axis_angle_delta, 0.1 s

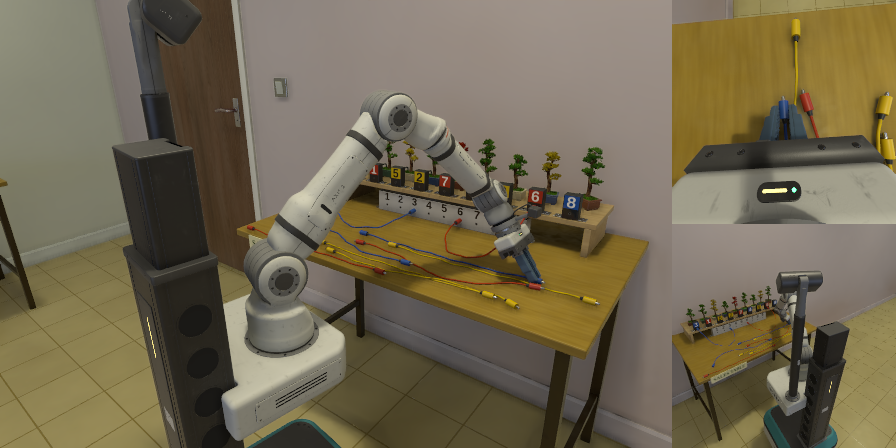R 631 -267 19, 10 -57 -82, -98 -18 1, 13. Base. Camera -370 -766 568, 57 74 -36, 78 -63 -4

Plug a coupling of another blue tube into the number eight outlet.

position: 0.1 0.0 0.8; rotation: 0.00 0.02 1.00 0.8; gripper: 0.0
base: 0.0 0.0 0.0
